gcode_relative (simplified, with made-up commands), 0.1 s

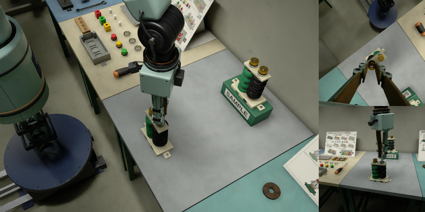R 426 -549 200, 0 0 -100, 71 71 0, 29. Camera 159 -1014 970, 29 52 -81, 87 -49 0

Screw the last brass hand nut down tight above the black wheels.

G91 G1 X-0.1 Y0.2 Z-2.0 A0.0 B0.0 C0.0 S20.4
